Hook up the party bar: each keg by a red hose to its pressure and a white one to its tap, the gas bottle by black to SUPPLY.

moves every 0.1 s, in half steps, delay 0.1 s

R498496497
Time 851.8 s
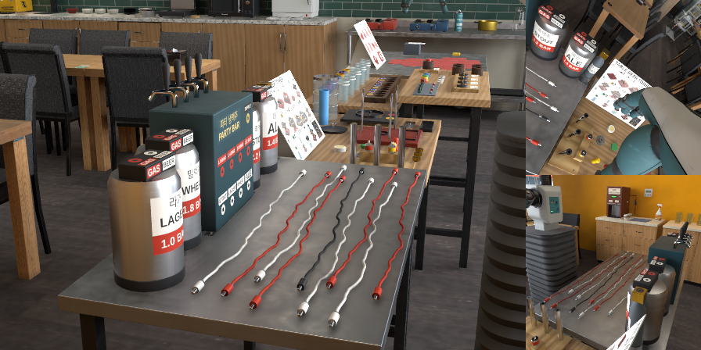C517 R621532768500600500407500536096t515488623i521606624m504606625r487607622l472604602e708531745

Rm500498500
Ri498500500m500481499r500489501l500498501
Ri496500500m500456485r500458494l502476507
Ri495500500m502445462r502437467l506446496
Rm502459456r503449447l507439468
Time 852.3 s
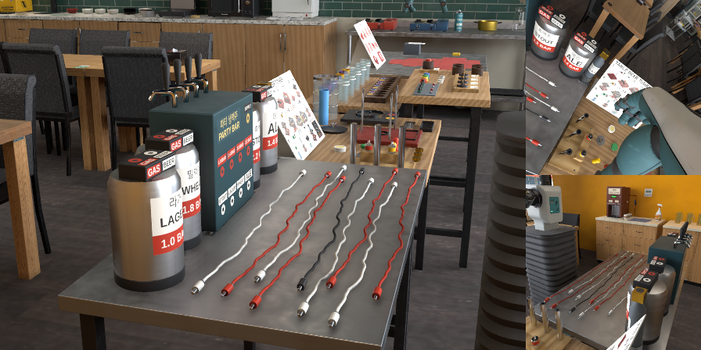C517 R621532768500600500407500536080t515488623i517606624m504561609r488562613l474577609e708530745

Ri498500500m502482469r502477457l505461455
Rl501489465
Rm500499494l500500486
Rm500500495r500500498l501500496
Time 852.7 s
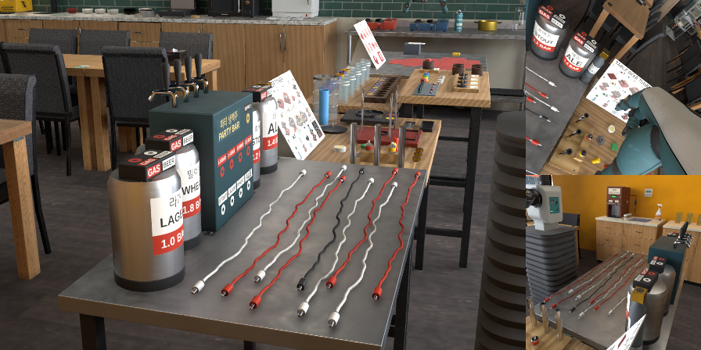C517 R621532768500600500407500536071t515488623i516605624m506543578r490539571l478538563e708530745

R496498498r500500498l501500498
R489504498497500502500r500500498l501500498
R478518496491498504500r500500498
R464536493484496506500l500500499
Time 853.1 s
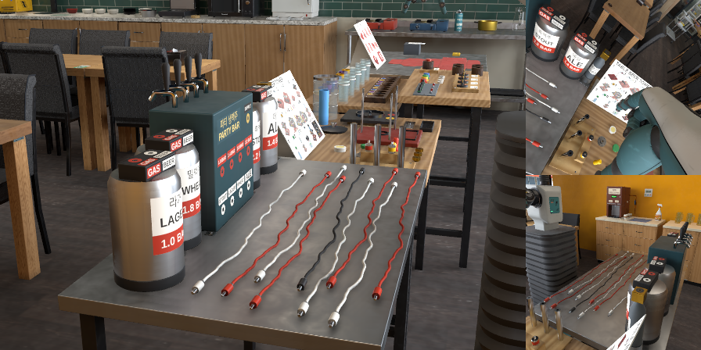C517 R619535768499600497406500535072t515488623i515605624m506543574r490539568l479538561e707532745

R451552492478494507500r500500498
R443566487472494509500r500501499l500501499
R434580481468496510500r500501499
R432592474463498510500
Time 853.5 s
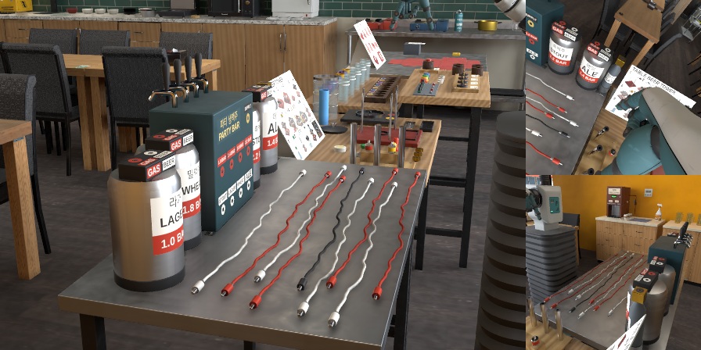C517 R607549765493597477405501532072t515488623i515605624m506543574r490540567l479539560e699545746

R430604468460498512500
R433610461457500512500
R435614454455504511500
R441616448453506510500
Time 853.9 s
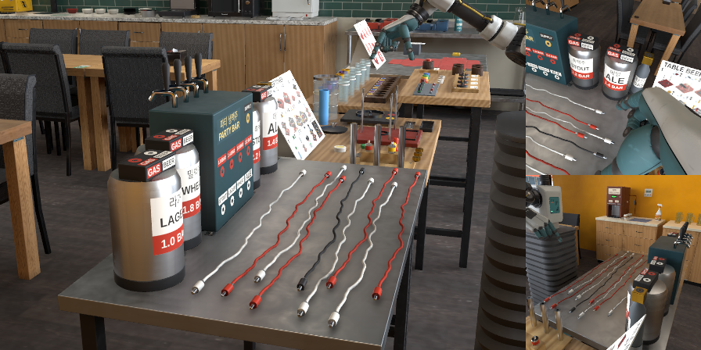C517 R592573756485584447405503531072t515488623i515606624m506543574r490540567l479539560e690563742

R448614444454508507500
R454610442456508506500
R462600444460508505500
R470588445466510503500
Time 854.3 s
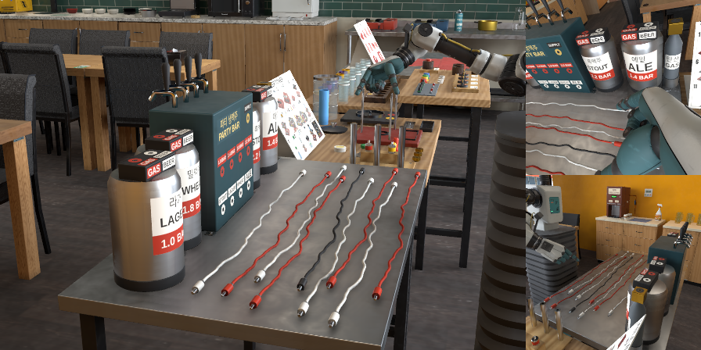C517 R582596743479561424406510534072t515488623i515606624m506543574r490540567l479539560e685581733

R478576450469510501500
R484562455476508500500
R489544466483506500500
R494526477488504501500
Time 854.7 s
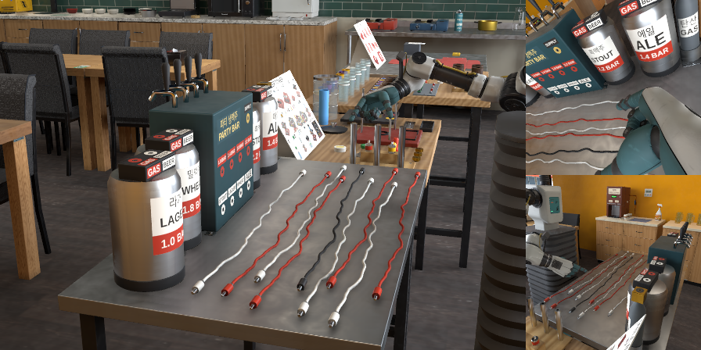C517 R578610734474546415409516537072t515488623i515606624m506543574r490540567l479539560e683591725

R499510488
hold
R501496497
hold
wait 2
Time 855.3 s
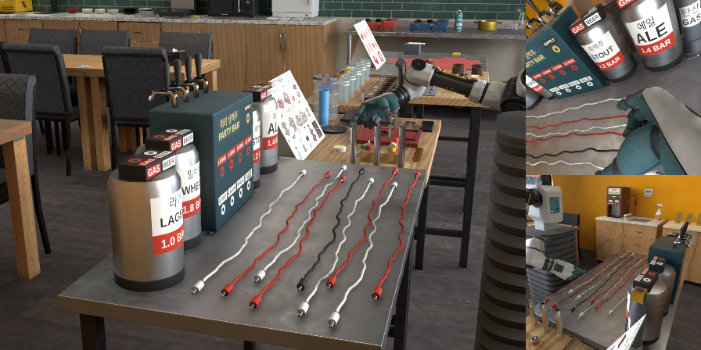C517 R577612733473544414409517537072t515488623i515606624m506543574r490540567l479539560e683592724

hold
R501494497
R501492494
hold
R501496497
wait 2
R498494494508496504500
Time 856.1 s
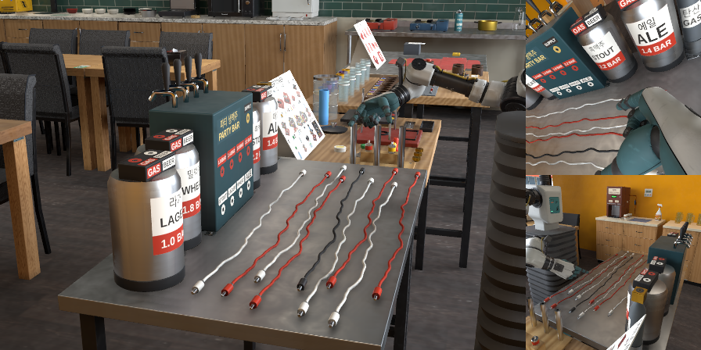C517 R577611733473544414409517537072t515488623i515606624m506543574r490540567l479539560e683592724

R496488486518492512500
R490482478528488520500
R488480472537484526500
R486480468545482530500
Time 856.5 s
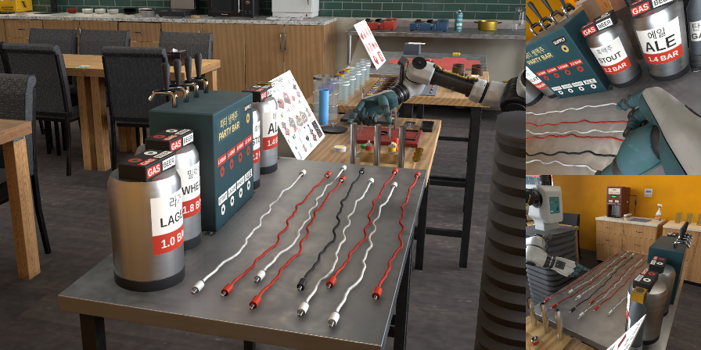C517 R576610730474554420405502532072t515488623i515606624m506543574r490540567l479539560e683593723

R485482467546482532500
R485482464547482534500
R487484463547482534500
R489486462547482534500
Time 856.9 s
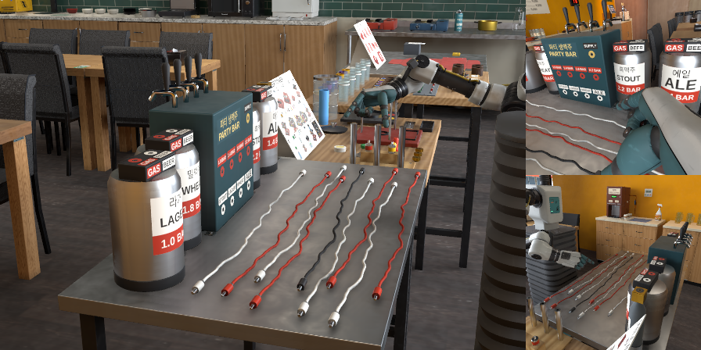C517 R572607724468571438406470514072t515488623i515606624m506543574r490540567l479539560e683596720

R489488462544482533500
R489488462544484533500
R489488462546484532500
R490488461547486534500
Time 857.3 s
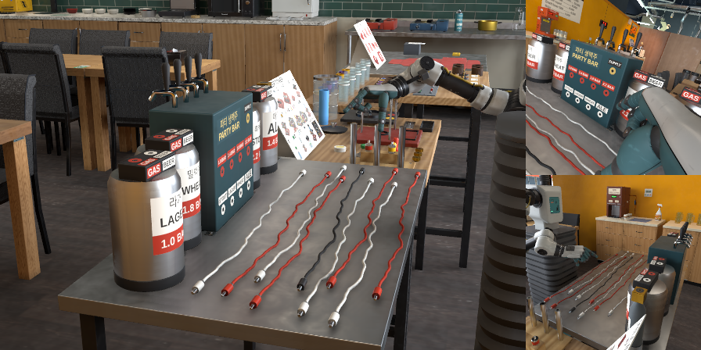C517 R569605717456580459416447488072t515488623i515606624m506543574r490540567l479539560e683601714

R489490459547486534500
R491490458547488534500
R492488460547488534500
R495490460547490534500
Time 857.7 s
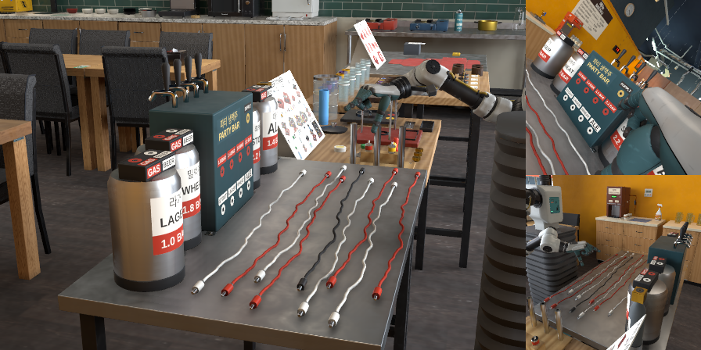C517 R567603710439577482433437460072t515488623i515606624m506543574r490540567l479539560e683606705

R495488460547492534500
R495490460546494532500
R495490465542494530500
R495492472532496522500
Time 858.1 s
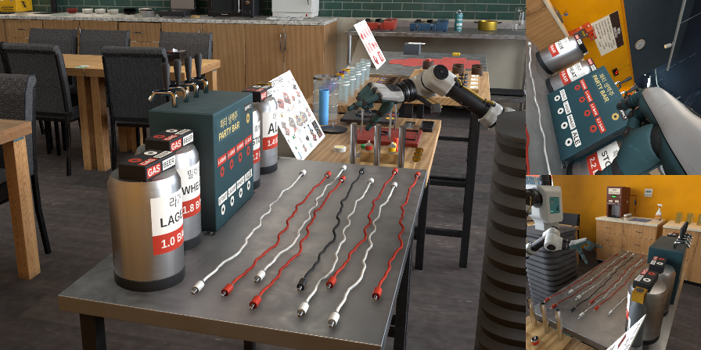C517 R565601702422563502451441436072t515488623i515606624m506543574r490540567l479539560e684612694

R497492481523498516500
hold
R499498496504500502500
R501498497
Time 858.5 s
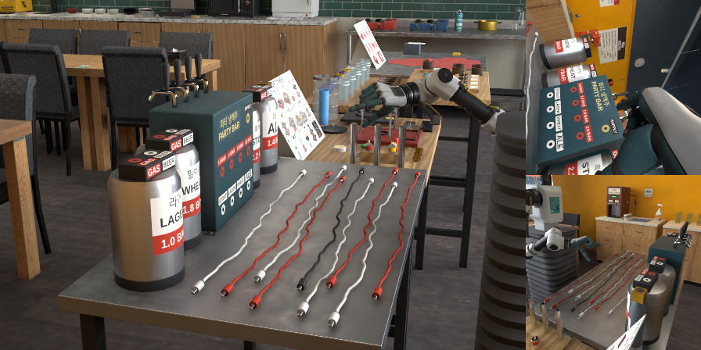C517 R564600700416554509457446427072t515488623i515606624m506543574r490540567l479539560e683613690

hold
hold
B501502507
B503506521
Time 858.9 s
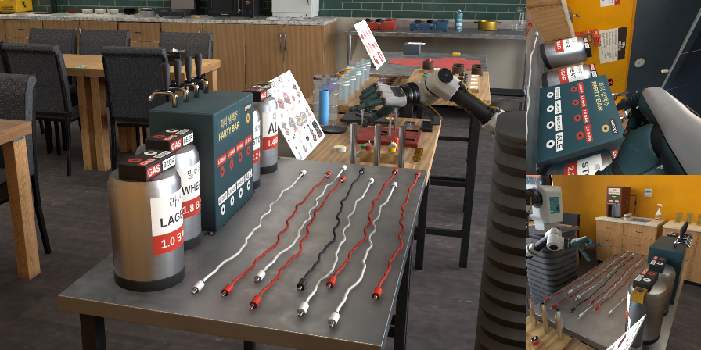C517 R564600699416554509458446427072t515488623i515606624m506543574r490540567l479539560e683613689

B505510537
B507514551
B508518562
B509520568
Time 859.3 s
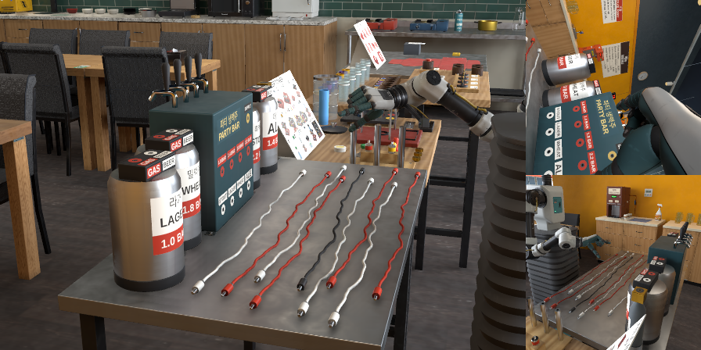C517 R549600678416554497469446422072t515488623i515606624m506543574r490540567l479539560e668613685

B509520570
B508519568
B508518562
B507515553
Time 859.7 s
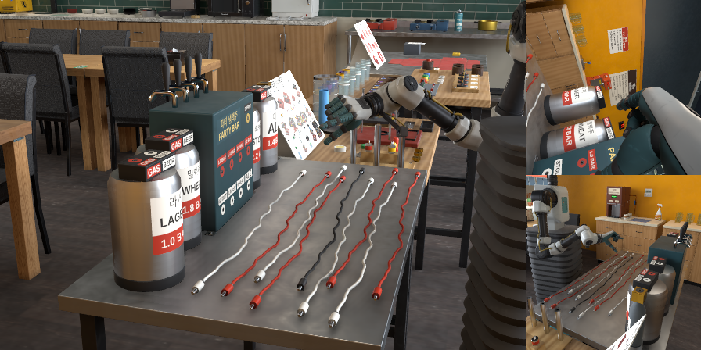C517 R534600645418554480485447417072t515488623i515606624m506543574r490540567l479539560e649613677

B505511541
B503507526
hold
hold
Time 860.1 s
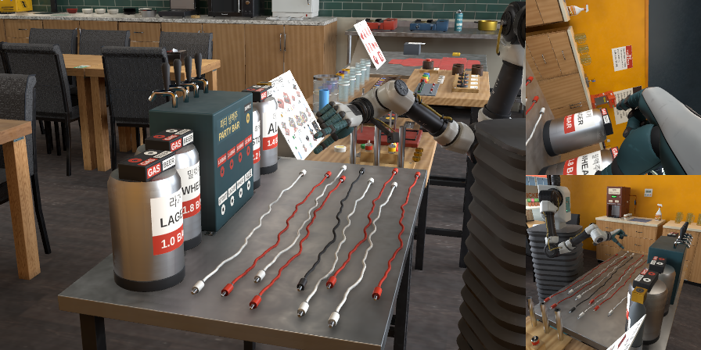C517 R529600630420554473492447416072t515488623i515606624m506543574r490540567l479539560e642613672

R502496503t500501500i500499500 B500500500
R497498517505506497500t500512501i500489501
R490502536512512492500t500512501i500488501
R486504565519522489500t500515501i500485501
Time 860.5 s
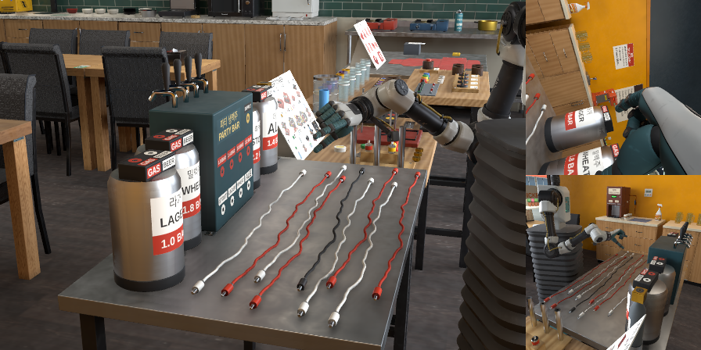C517 R529601634421557478487450414057t515497624i516596625m506543574r490540567l479539560e641612674

R483504593523530487500t500513500i500486500
R483504608522536485500t500513500i500487500
R484506612520538484500t500513500i500488500
R485506611520542484500t500512500i500488500
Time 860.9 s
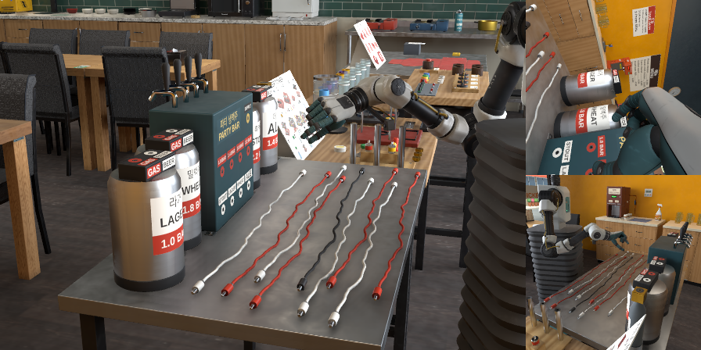C517 R525603658426567507462466414033t515513624i516579625m506543574r490540567l479539560e641608685

R487506613519544485500t500510500i500488500
R489508613517546489500t500509500i500490500
R490510615517546489500t500508500i500496500
R493512615515548490500t500503500i499497500
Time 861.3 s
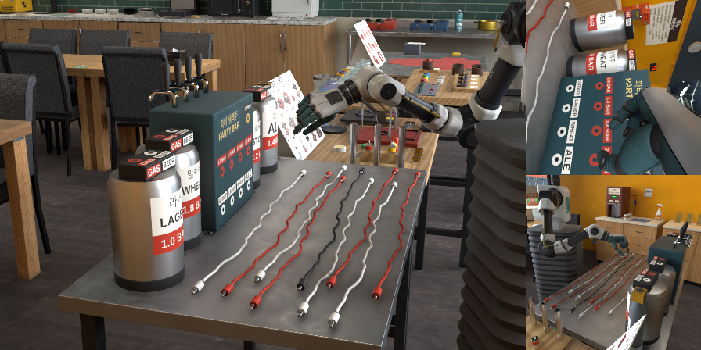C517 R523605684440571537433481428015t515525625i516567625m506543574r490540567l479539560e639604692

R495514614512550492500t500503500
R498520615510552493500t501509497i501489497m500500499r500500498l500500499
R499526614510552493500t500501500i500498500m500500501r500500499
R504534613510552493500t499500500i500501500l501500500
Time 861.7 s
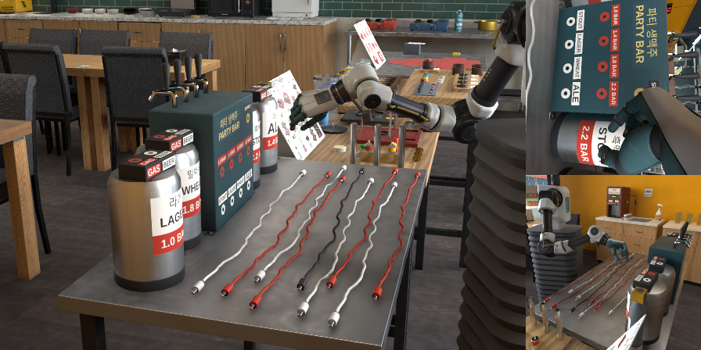C517 R523609709462570560411489456006t516531623i516561624m506543573r490540565l479539559e637602694

R505542612507552493500t499497501r500500501l500500501
R507552606504552495500
R509562600504552495500
R515572594504550495500
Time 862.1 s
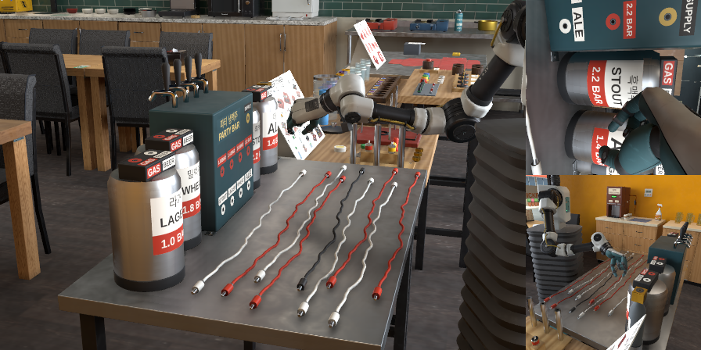C517 R525620733491569571400494492011t515528624i515565625m506543575r490540566l478539560e631601693

R514578585501548494500
R515584572501546494500
R514580556501540494500
R511566534499528496500
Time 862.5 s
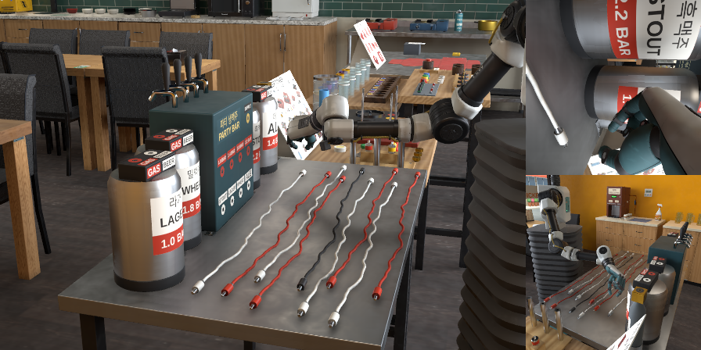C517 R529638750517569570403499525011t515528624i515565625m506543575r490540566l478539560e620600687

R507542514498516497500
R507520503499508498500
R504504499
hold
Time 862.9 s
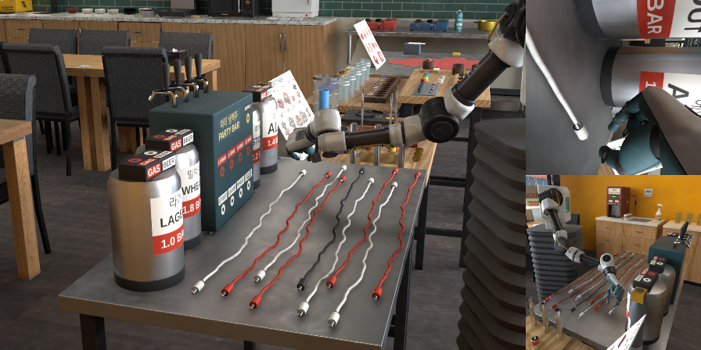C517 R530644752524569568405500533011t515528624i515565625m506543575r490540566l478539560e616599685

hold
R499518503
R499538506498500501500
R499542503
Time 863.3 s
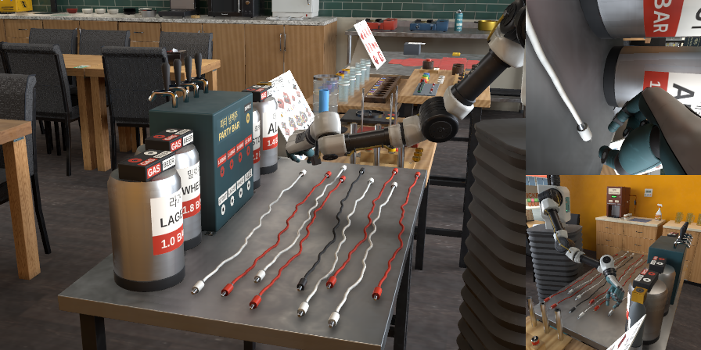C517 R529648753524570568405500533011t515528624i515565625m506543575r490540566l478539560e614598684

R500536500
R500526500
R502516499
R503506498
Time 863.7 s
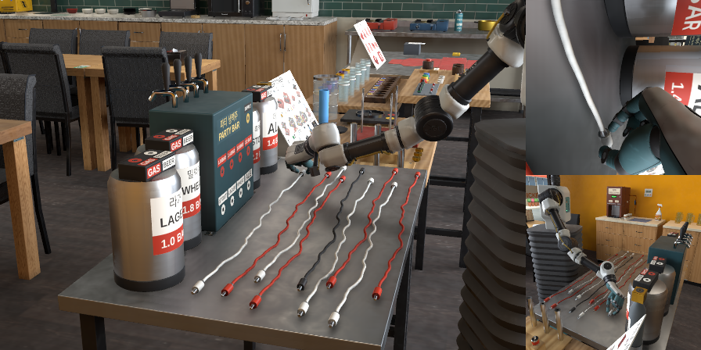C517 R529655753524570568405500533011t515528624i515565625m506543575r490540566l478539560e611597682

hold
hold
Rt501505500i500497500
hold
hold
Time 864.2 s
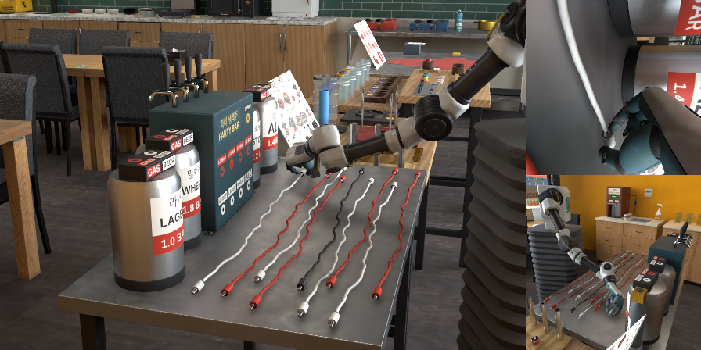C517 R529656753523570568405500533009t514530624i515564625m506543575r490540566l478539560e610597682

Rt500504500i500496500
Rt500504500
Rt501504500i501496500
Rt501502499
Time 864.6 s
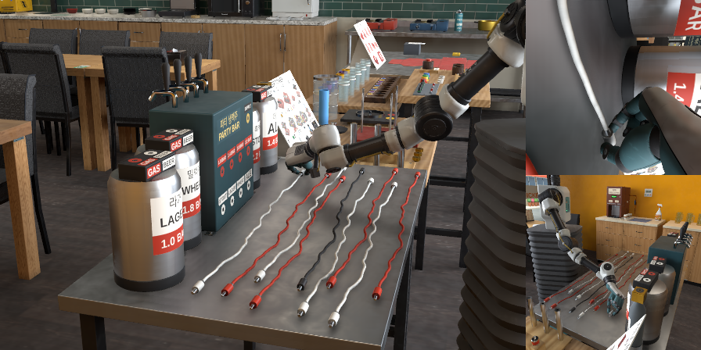C517 R529656753523570568405500532004t514534624i515563626m506543575r490540566l478539560e610597682

Rt501507497i501491497m500500498r500500498l501500498
Rt501513495i502485495m500500497r500500497l501500497
Rt502515495i503484494m500500497r500500497
Rm500500497r500500497l501500497
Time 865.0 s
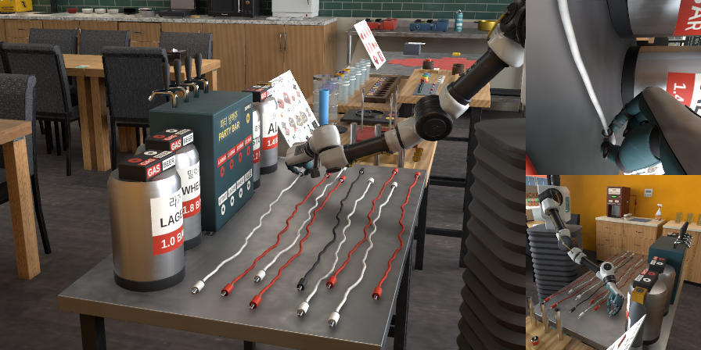C517 R529656753523570568405500532002t515535623i515561625m506543573r490540564l479539558e610597682

R503490498m500500497r500500497
R503482498m500500497r500500497l501500498
R502468499t501512496i502487496m500500497r500500497l500500498
R503462501t501507498i501492498m500500497l500500498
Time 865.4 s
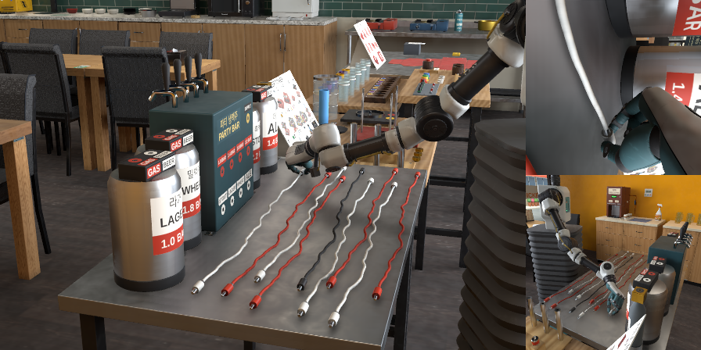C517 R529654753523570568405500533002t515535624i516561625m506544569r490540561l479539555e612598683

R503472501t500505498i500494498m500500497r500501497l500500498
Rm500500497l500501498
Rt501506499
Rm500501498r500502499l500501499
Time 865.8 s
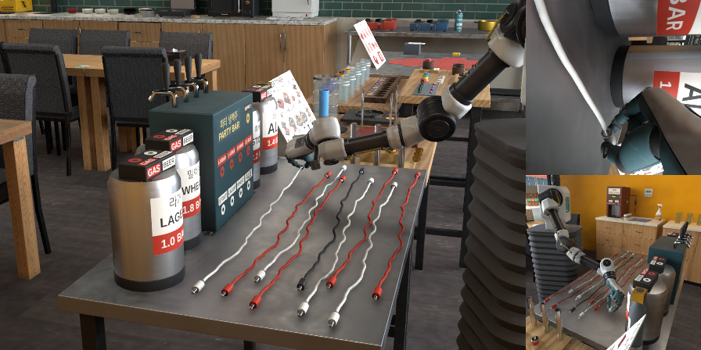C517 R529650753523570568405500533003t515534624i516561625m506544565r490540558l479540552e613598684

R502492496
R499474496502498499500t501508498i501493498l500501499
R496448493505496497500m500500499r499501499
R490416485508494494500
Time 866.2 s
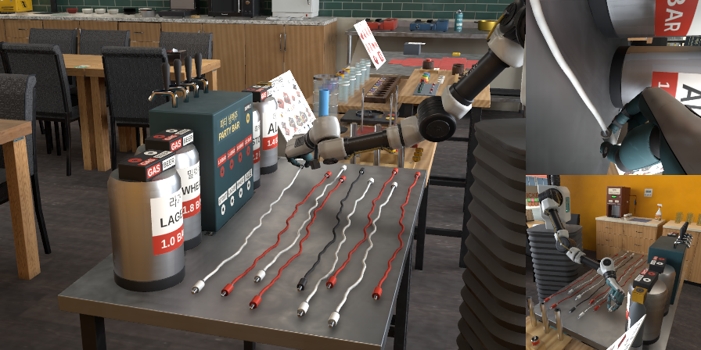C517 R529647753523569568405500532003t515534624i516561625m506545564r490542557l478541551e614598685

R483394475510492493500
R478382467510488493500
R478376460508484494500
R479380454506480494500r500501499
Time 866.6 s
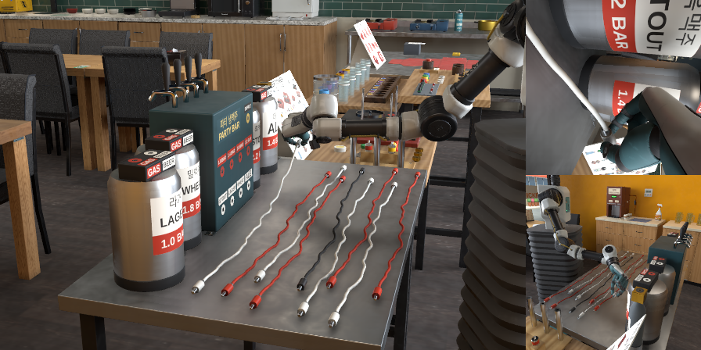C517 R524624748520563575403503524003t515534624i515561625m506544563r490543556l478541551e614598685

R478380450504476495500t500509497i501492498
R477386441505472497500t500508497i501493498m500501499
R475392430503468498500t500509497i501491497
R473412417499462496500t501507498i501492498
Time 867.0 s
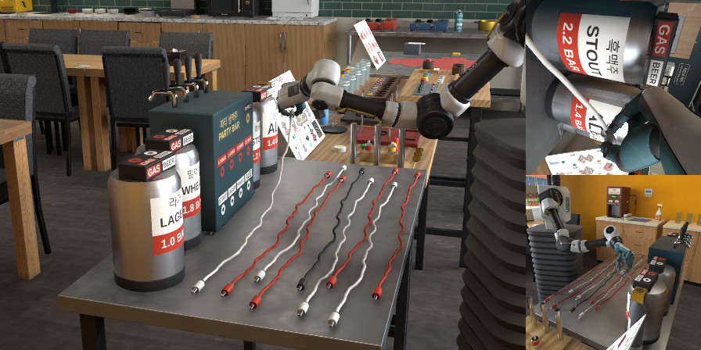C517 R519600736507560580400505505003t515535624i515561625m506545563r490543556l478541551e611596684

R470432405497456495500t501509497i502490497
R468468391494452492500t501507498i501492498
R469500386493450490500t501509498i501490497
R470530388494450487500t502511497i502488496
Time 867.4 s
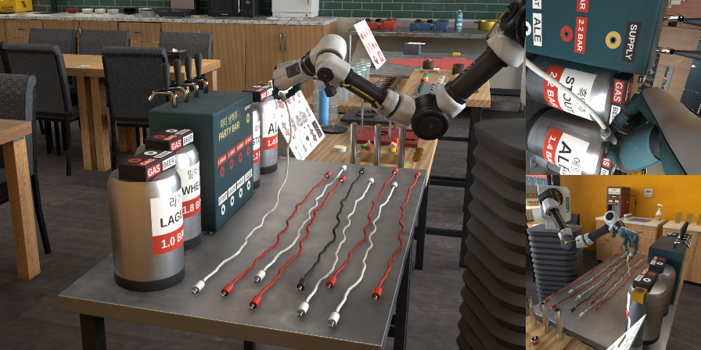C517 R511590715484562577404510472003t515535624i515561625m506545562r490543556l478541551e606597676

R472550394491452487500t501513496i502486495
R475566401490454485500t502515495i503485495
R477576409491454487500t502517494i503483494
R480586412491456487500t503518493i503483493
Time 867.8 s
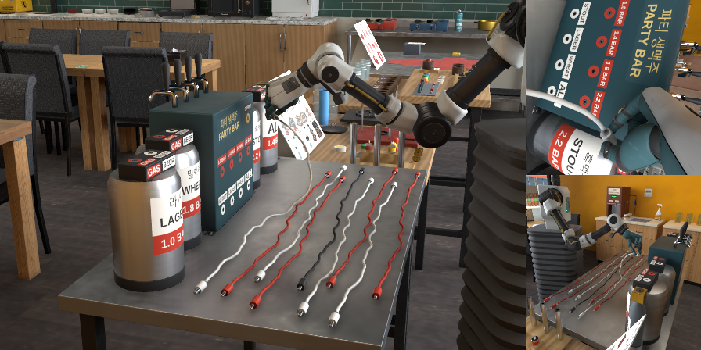C517 R504602692466569564421517440003t514535624i516560625m506545562r490543556l478541551e606600667

R483590417491458487500
R483594425492458488500
R485596431492458491500
R482596445494462494500
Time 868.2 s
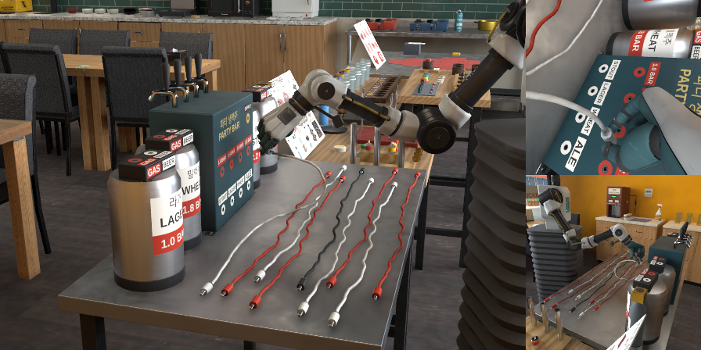C517 R499623675455576547446519418002t514536624i516561625m506545562r490543556l478541551e606601661

R480588460494464499500
R483566482497472502500
R487540502498482504500
R492518506499492503500
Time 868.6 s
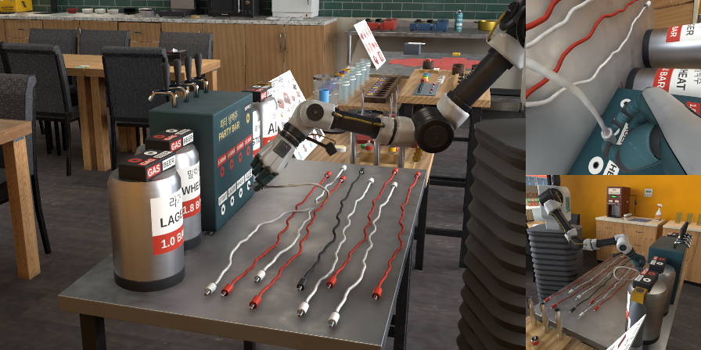C517 R494640668446578533467517407002t514536624i516561625m506545562r490543556l478541551e603599661

R498502501501498502500t503511496i502488496l500501500
Rt503506498i501493498
Rt502507498
hold
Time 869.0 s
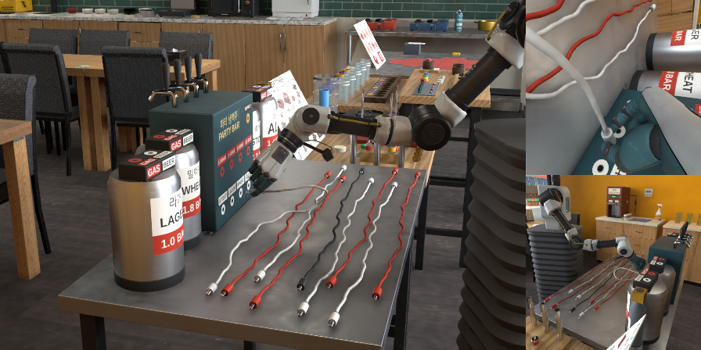C517 R494642668445577532469517406004t516534624i516561625m506545562r490543556l478542551e603599662

hold
hold
R503502512501498504500
R504510524503498508500
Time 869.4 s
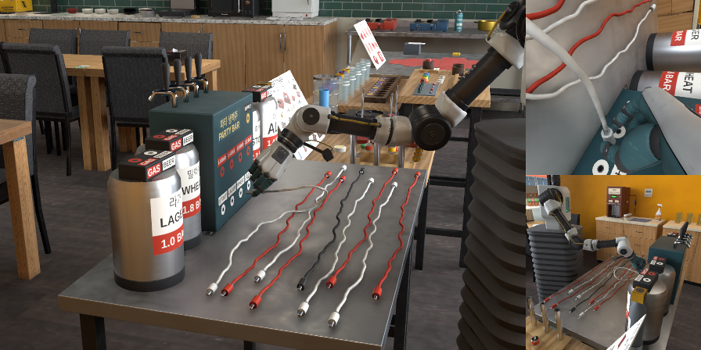C517 R493642668445577532469517406004t516534624i516561625m506545562r490543556l478542551e603599662

R505516533504498514500
R502516532506498516500
R497512524504498514500
R488502515
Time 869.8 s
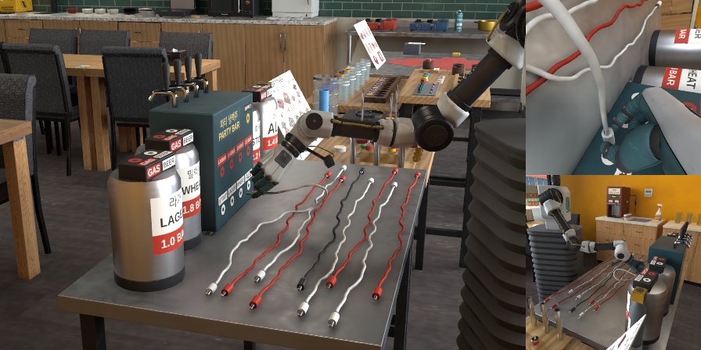C517 R493646675437570533469517406004t516534624i516561625m506545562r490543556l478542551e606600666

R488498508501500504500
R489496502
R491496501
R491496501
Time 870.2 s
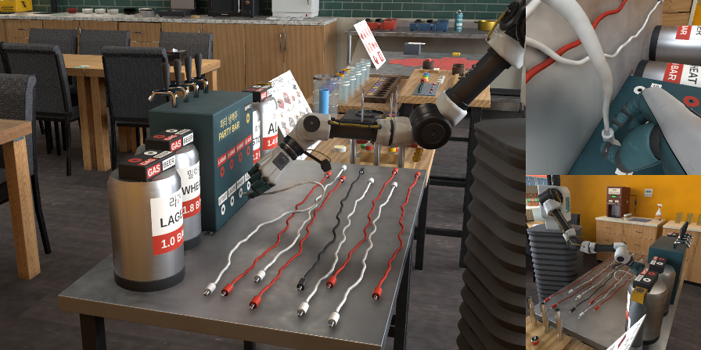C517 R490646677435568533469516406004t516534624i516561625m506545562r490543556l478542551e604598667

R494496502
R496496501
hold
Rt500510497i501491497
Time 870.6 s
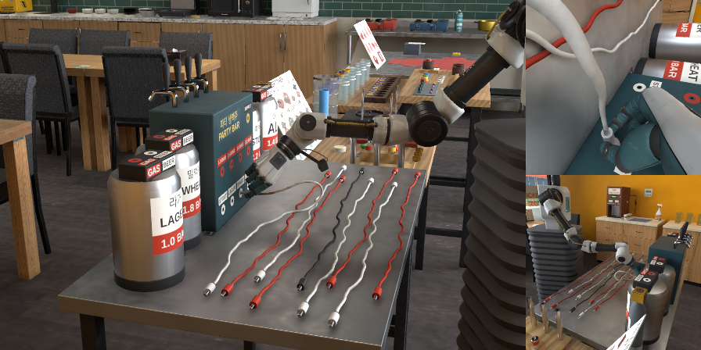C517 R489646678435569533469516406004t516534624i516561625m506545562r490543556l478542551e602597666

Rt500512497i501489497
Rt501514496i502487496
Rt501516495i502485495
Rt501518494i503483494
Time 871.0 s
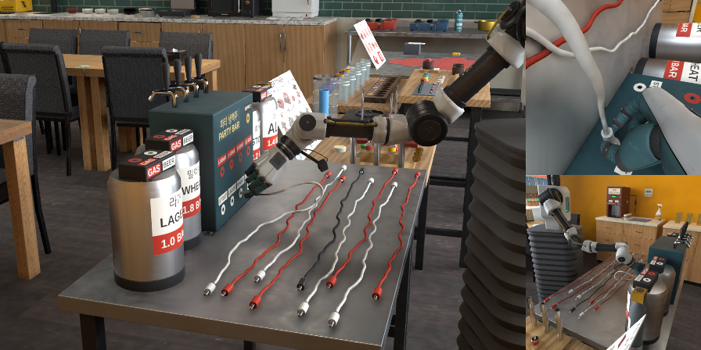C517 R489646678435569533469516406003t516535624i516561625m506545562r490543556l478542551e602597666

R499496498
Rt501517494
R497494499
R497496499500498500500
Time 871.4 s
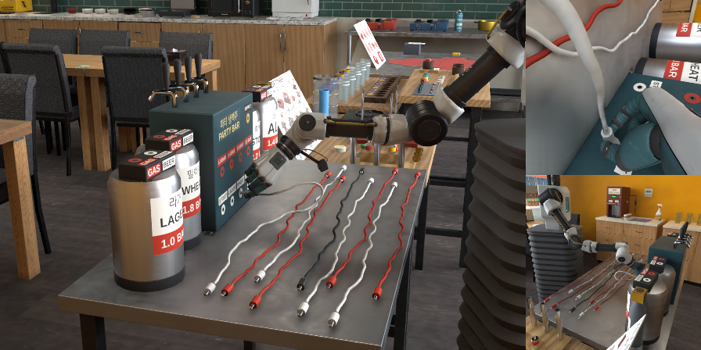C517 R489646678435569533469516406002t516536624i516561625m506545562r490543556l478542551e602597666

R497496499
R496494501
R494494502501498502500
R492494503
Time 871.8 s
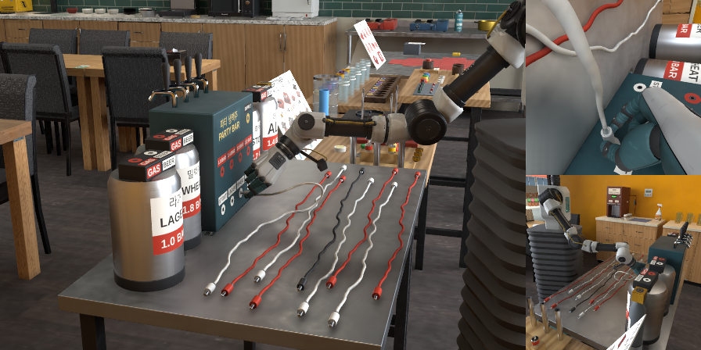C517 R489646678435569532470516406002t517536624i516561625m506545562r490543556l478542551e601596667

R491494504500498500500
R486492504500496500500
R484492506
hold
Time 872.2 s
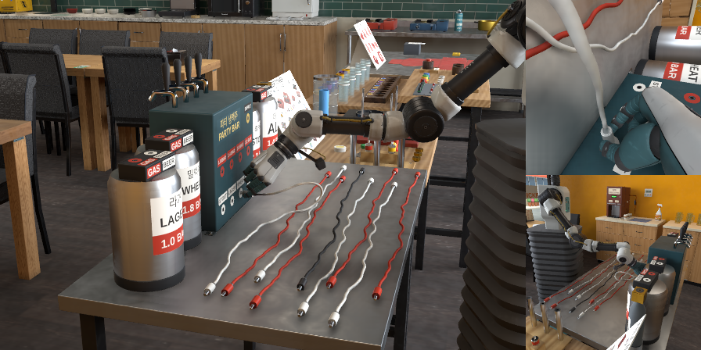C517 R487646678435569531472516405002t518536624i516561625m506545562r490543556l478542551e599594667

Rt498516494
R498494501501502502500
R502496499502506503500
hold
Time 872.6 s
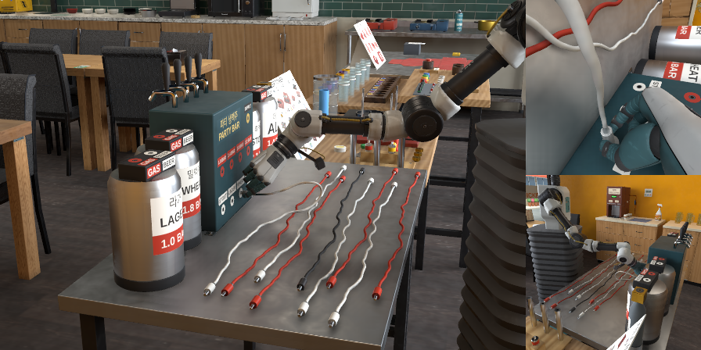C517 R488646678435569532471516406002t517536624i516561625m506545562r490543556l478542551e600595667

R501496497
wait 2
Rt499513496i502487496
Rt499504499i500495499
Rt500499500i500501500
Rt500497500i500503500
hold
